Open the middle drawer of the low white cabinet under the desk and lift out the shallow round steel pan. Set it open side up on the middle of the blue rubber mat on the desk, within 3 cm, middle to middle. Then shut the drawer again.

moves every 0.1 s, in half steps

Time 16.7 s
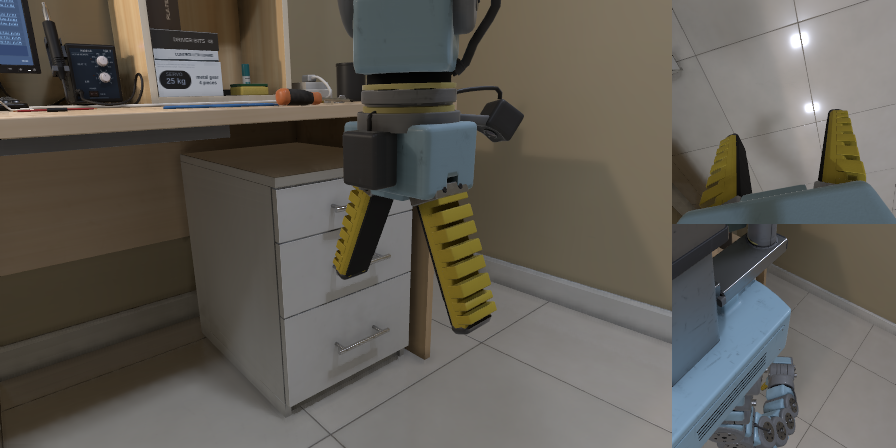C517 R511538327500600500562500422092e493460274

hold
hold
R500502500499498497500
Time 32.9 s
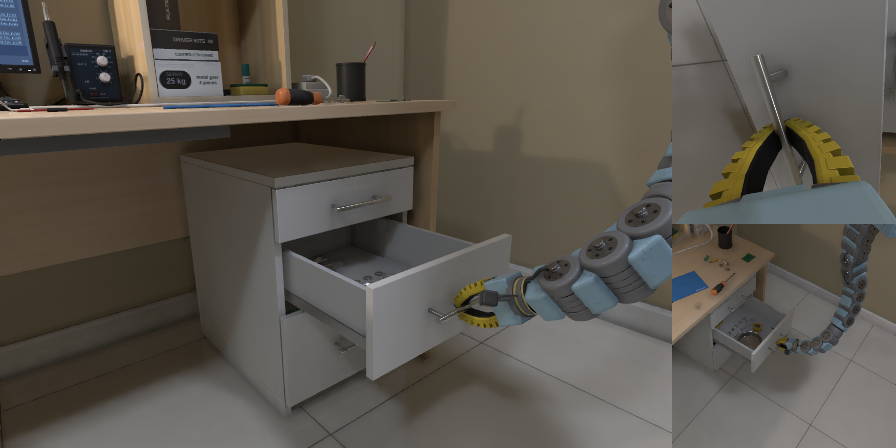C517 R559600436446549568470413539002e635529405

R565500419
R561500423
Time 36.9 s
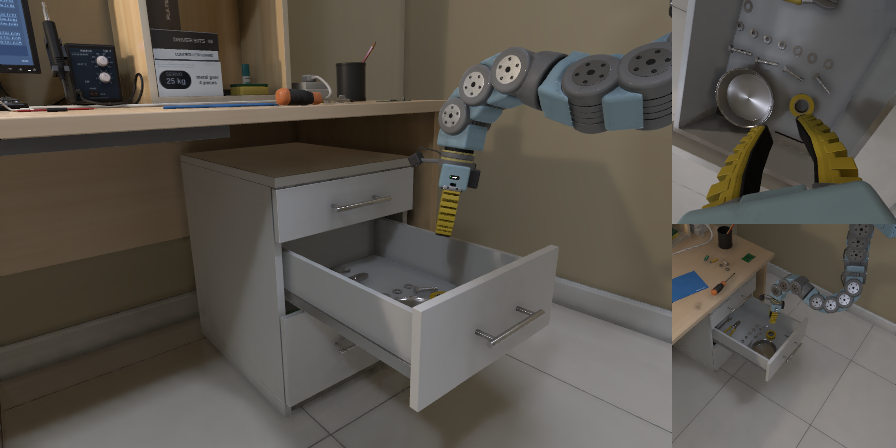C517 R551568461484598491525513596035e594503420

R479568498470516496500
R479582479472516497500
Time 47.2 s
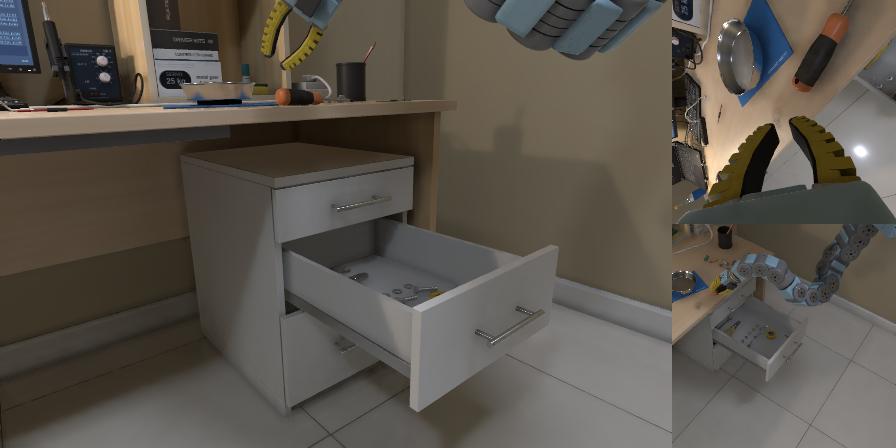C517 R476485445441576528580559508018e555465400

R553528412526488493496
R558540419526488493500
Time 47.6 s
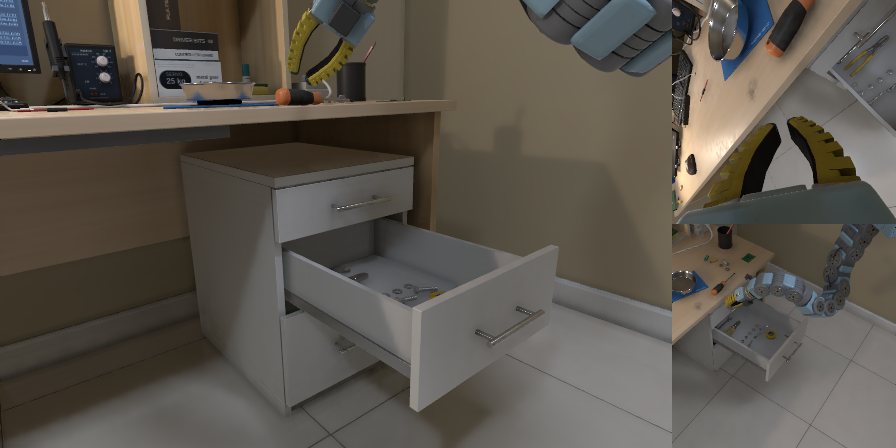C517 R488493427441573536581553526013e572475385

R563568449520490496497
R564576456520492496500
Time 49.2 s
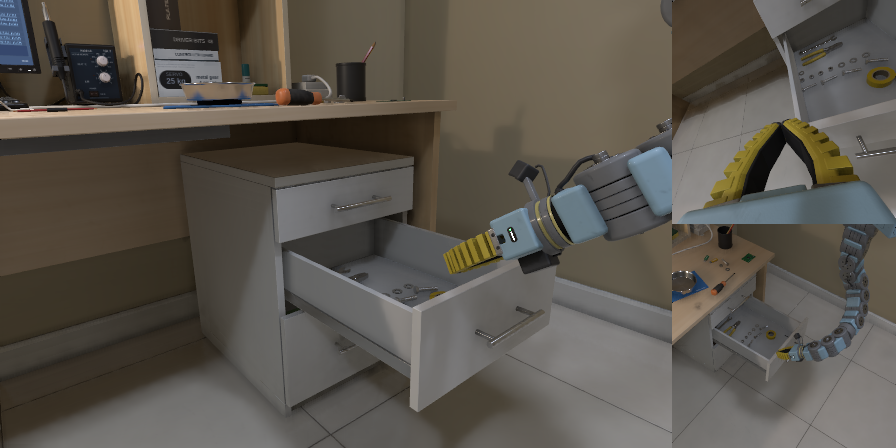C517 R541561393435554553571521567000e632514387

R533598501507494495500
R523596507504496496500
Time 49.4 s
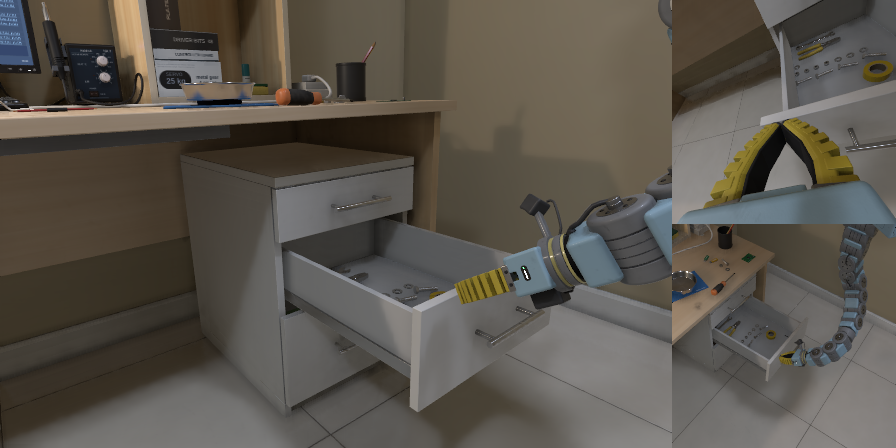C517 R545572393434553554570517569000e632519389

R517588511502496496500
R512568513
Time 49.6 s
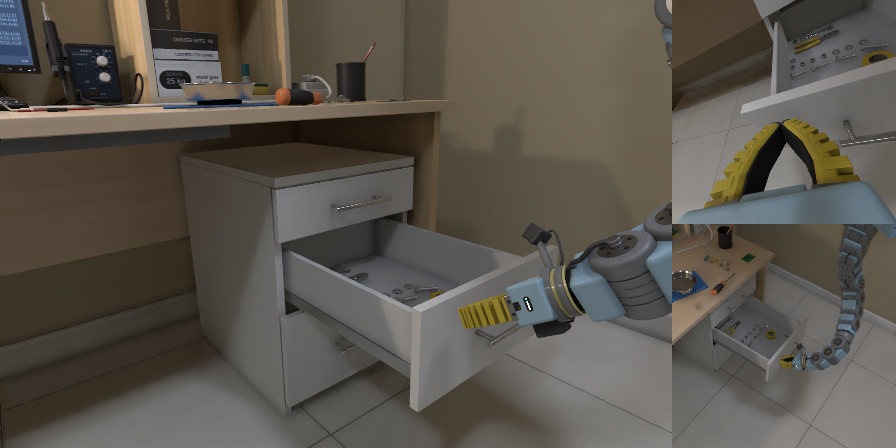C517 R546582394433551554569516570000e630522390

R509542509499498497500
R505520503
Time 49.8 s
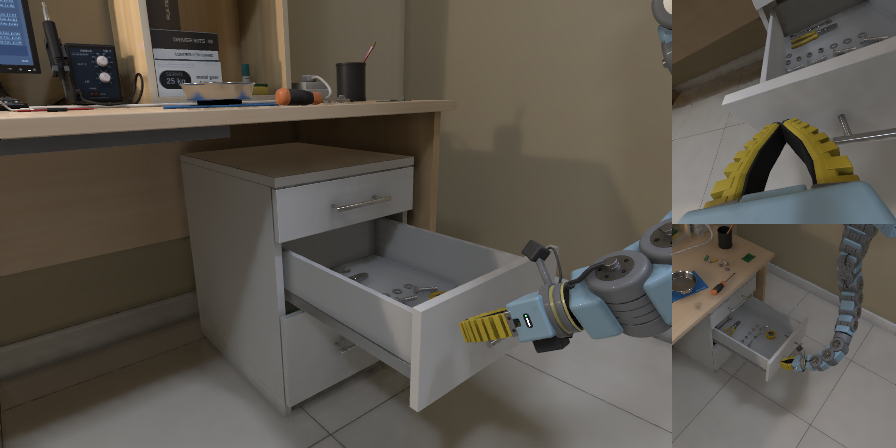C517 R548587396433551554569515571000e629524391

hold
hold
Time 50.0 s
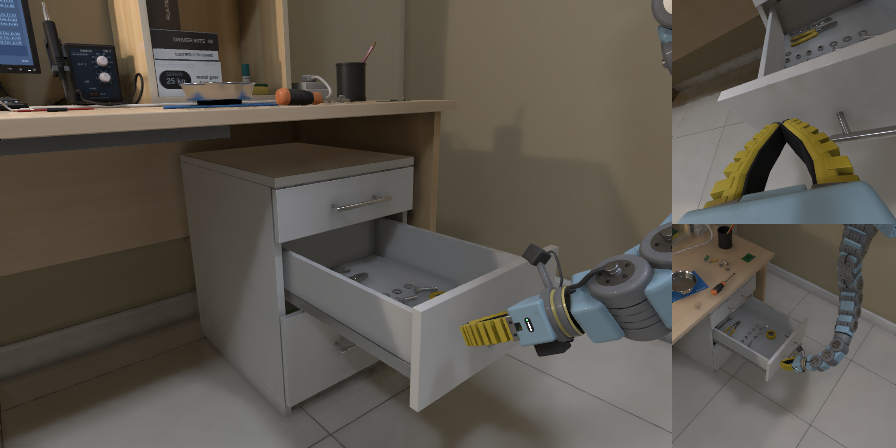C517 R548588395433552554569515571000e629524392

hold
hold
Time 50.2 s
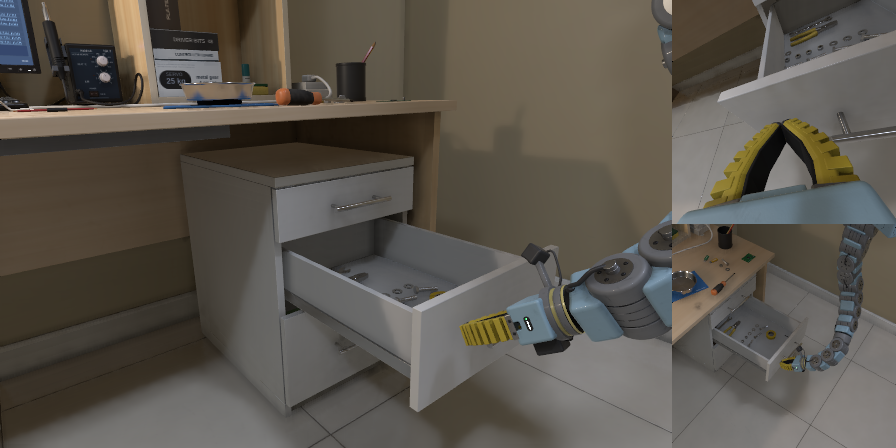C517 R548588396434552553569515571000e629524392

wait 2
R499500497
hold
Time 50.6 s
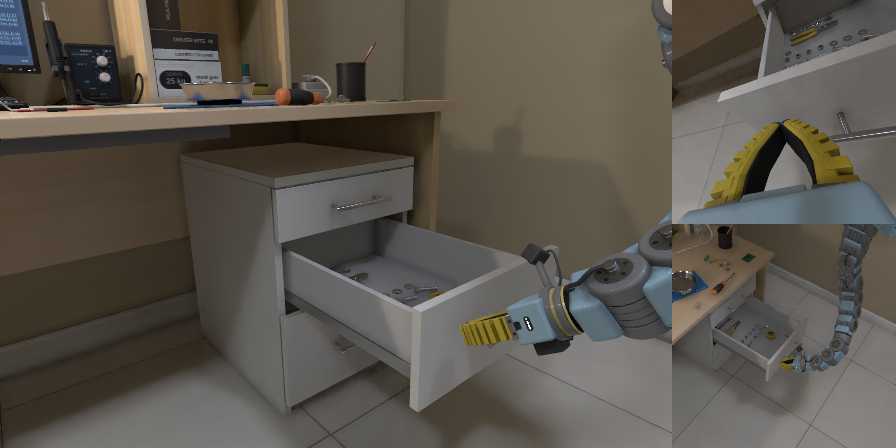C517 R548588395434552553569515571000e629524391

hold
hold
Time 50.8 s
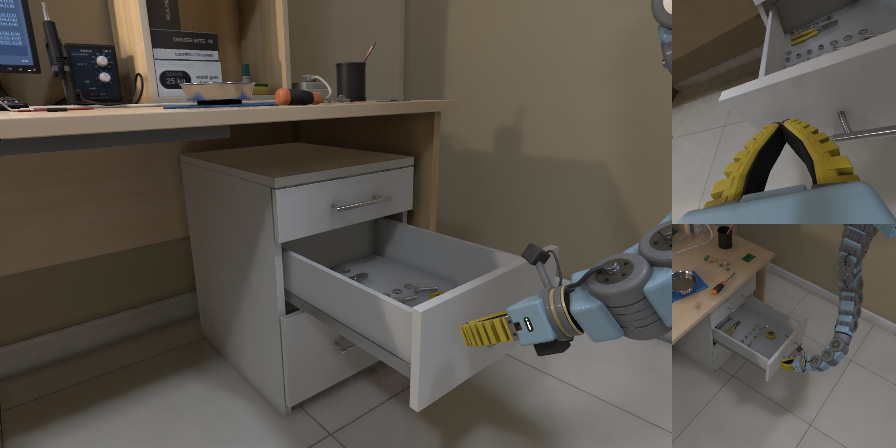C517 R548588395434552553569515571000e628524391

R498500504
R492500512
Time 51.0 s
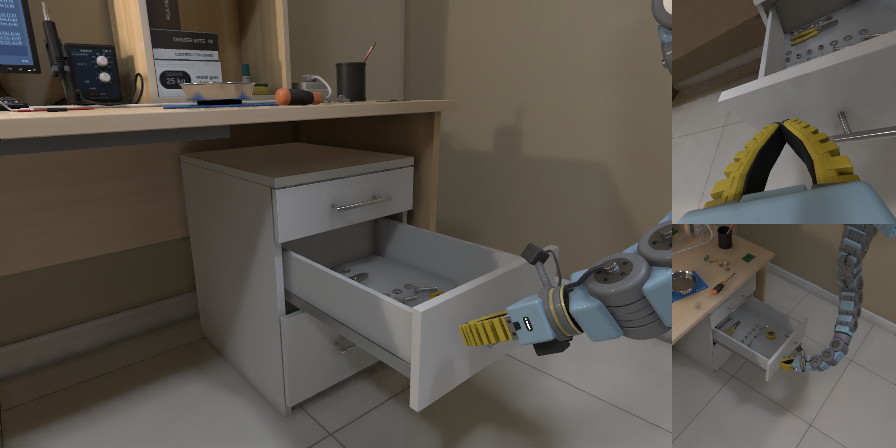C517 R547588396434552553569515571000e628524392

R484500523501500498500
R477500533
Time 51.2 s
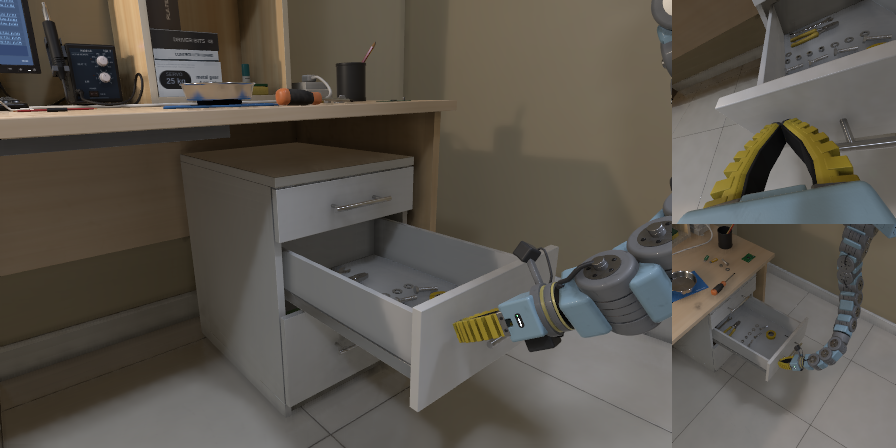C517 R545588398434553553569515571000e628524393

R470500543
R458500557
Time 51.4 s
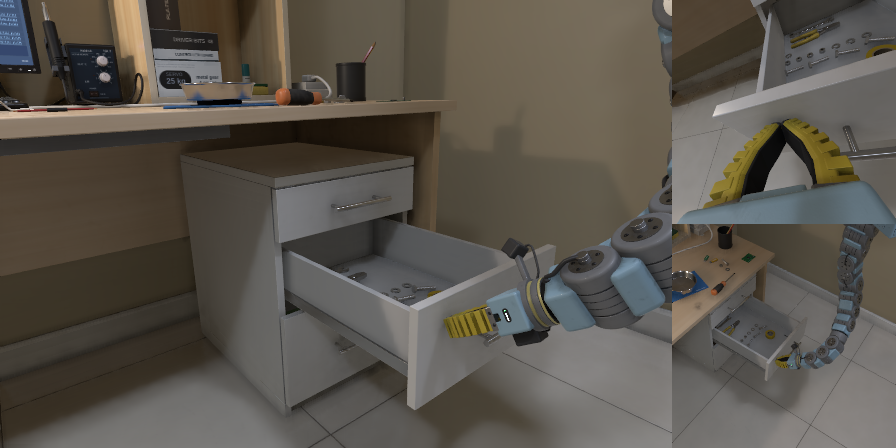C517 R542588402434553553569515571000e626525395

R442500581
R430500595
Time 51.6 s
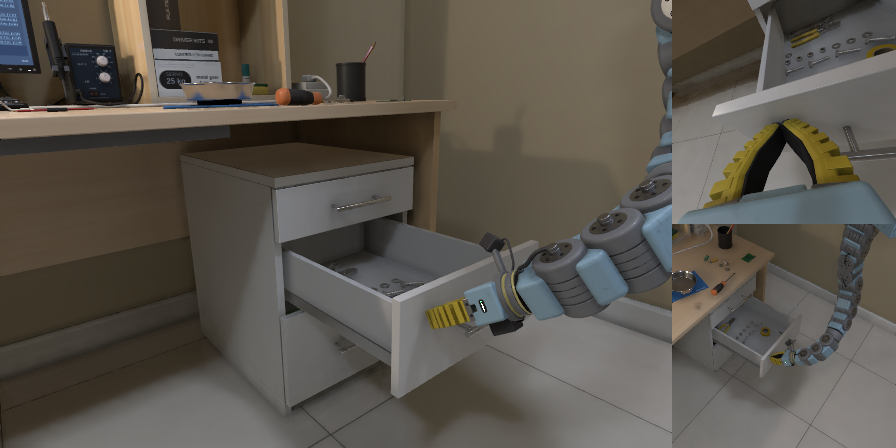C517 R535588410434553553569514571000e623526399

R429498597
R432498591
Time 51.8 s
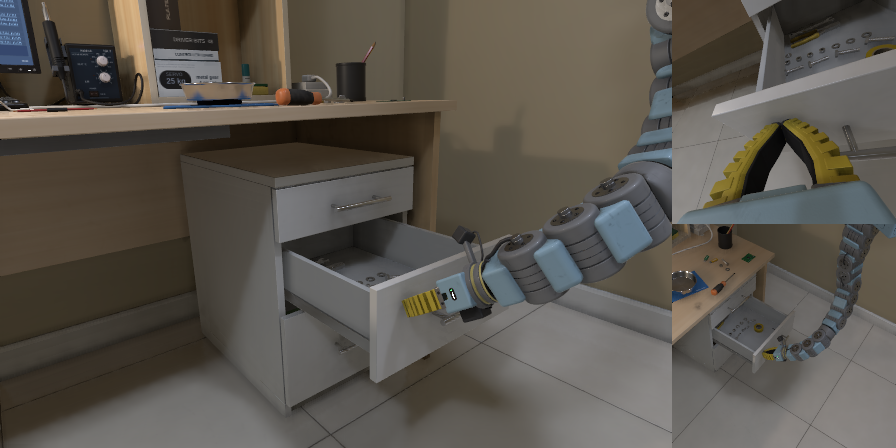C517 R528588420434553553569514571000e618527404

R433498589
R432498591
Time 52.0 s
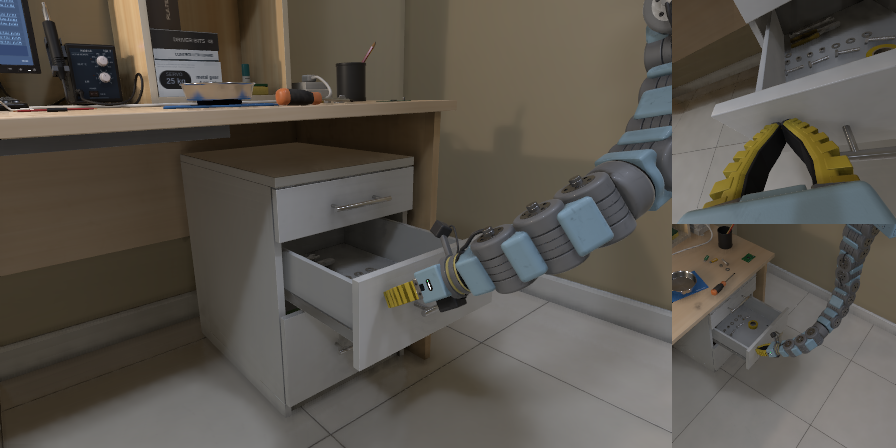C517 R521588429434553553569514571000e613527409

R431496593
R431496593
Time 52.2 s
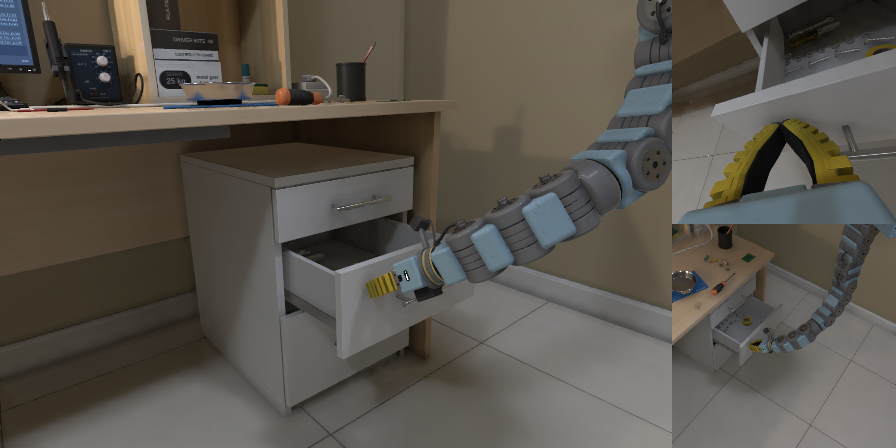C517 R514588438434553553569515571000e607528414

R430498590
R431498589
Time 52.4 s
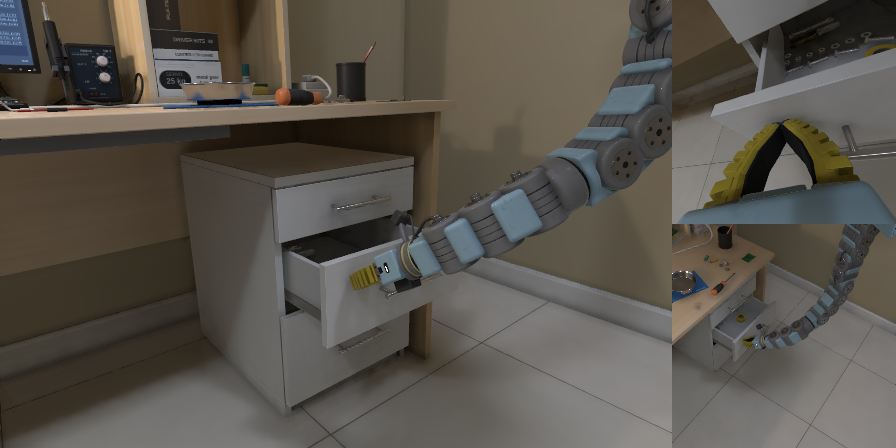C517 R506588447434553553569515571000e601527419

R434496588
R440496580
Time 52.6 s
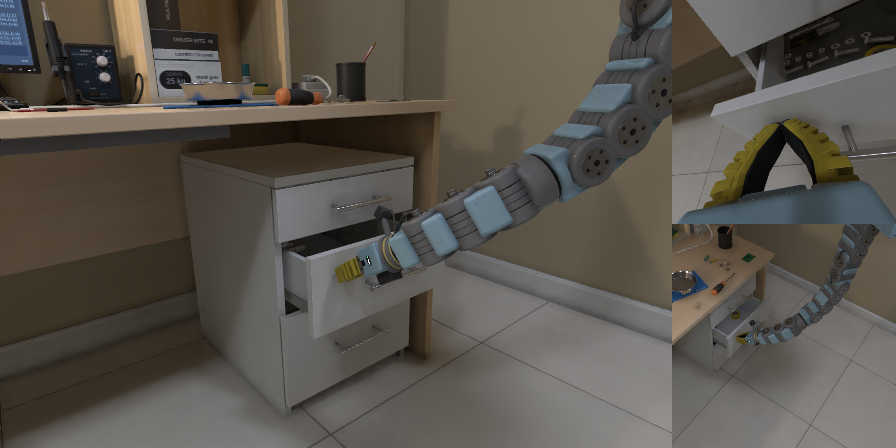C517 R500588456434553553569515571000e594527424

R446496572
R454496560
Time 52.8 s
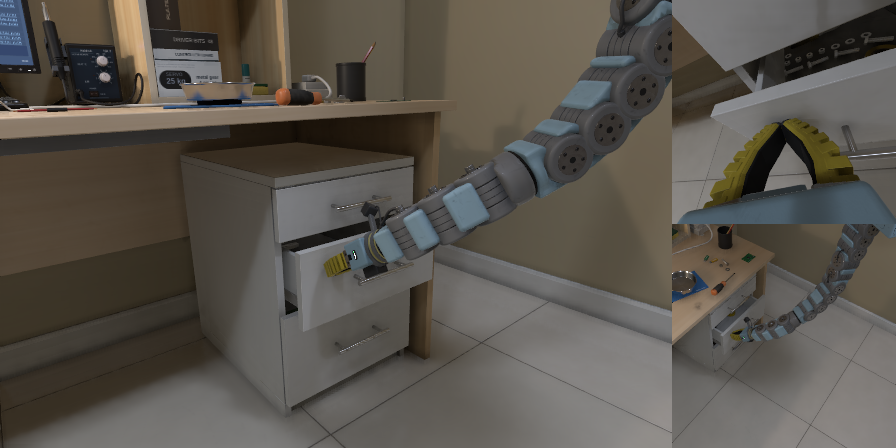C517 R494588463434553553569515571000e588525428

R462496550
R467498544
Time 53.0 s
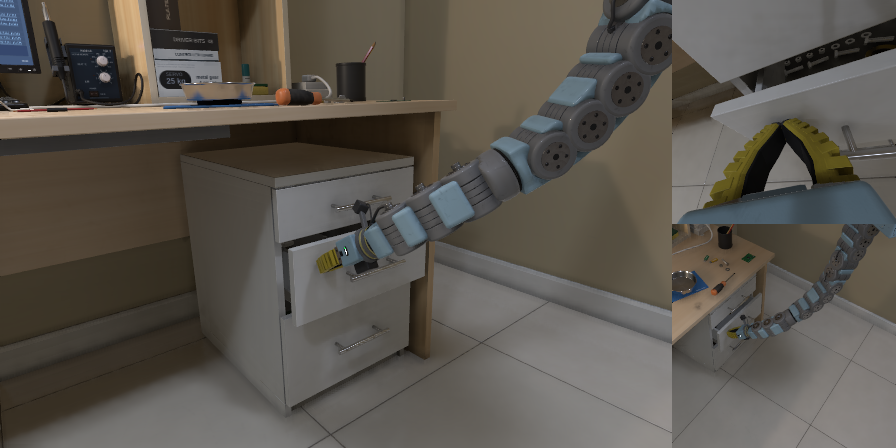C517 R490588468434553553569515571000e583524431

R469498540
R472498538
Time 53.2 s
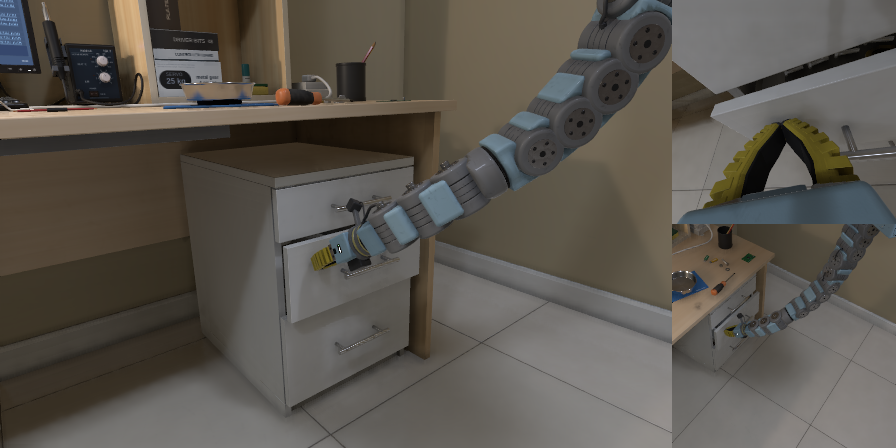C517 R487588472434553553569515571000e578523433

R478496531
R481496524
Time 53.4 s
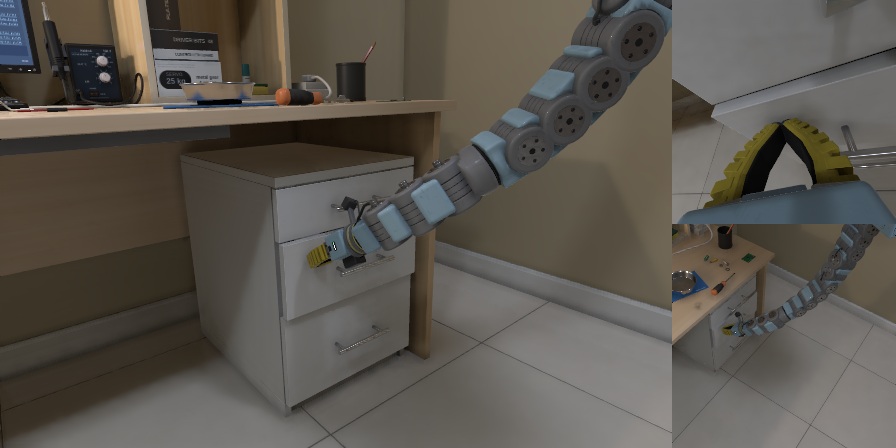C517 R485588474434553553569515571000e575521435

R486498520
R493500510
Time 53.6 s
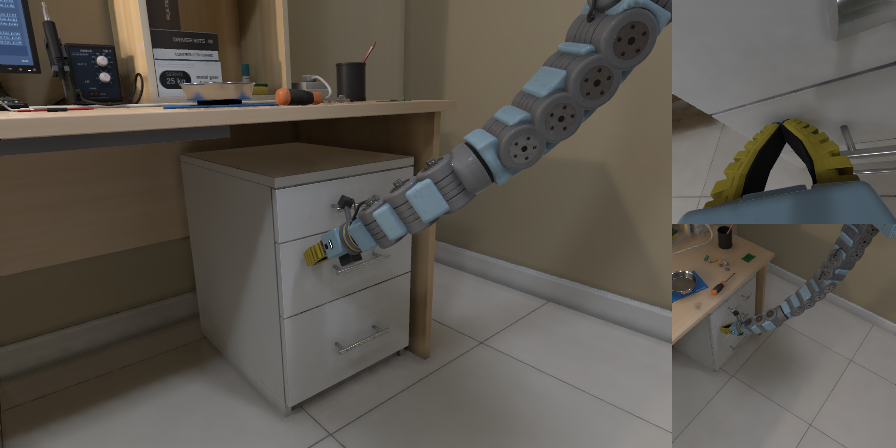C517 R484588477434553553569514571000e573520436

hold
hold
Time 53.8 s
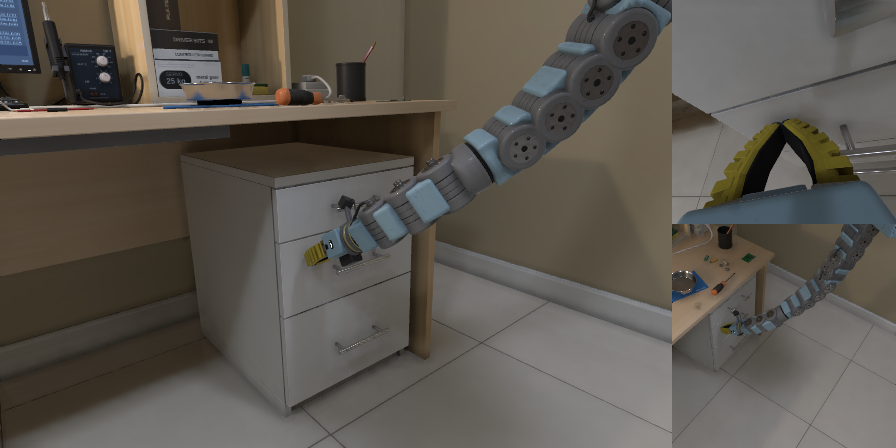C517 R484588476434553553569514571000e573520436

hold
hold
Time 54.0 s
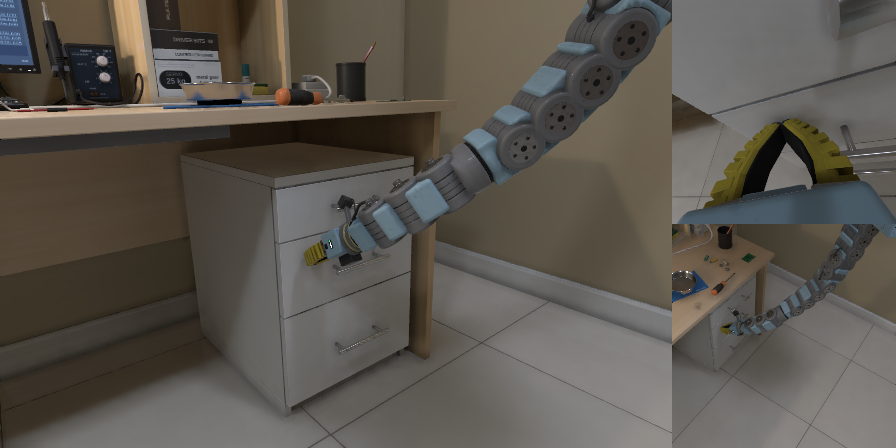C517 R484588476434553553569514571000e573520436

hold
R508500488500498500514
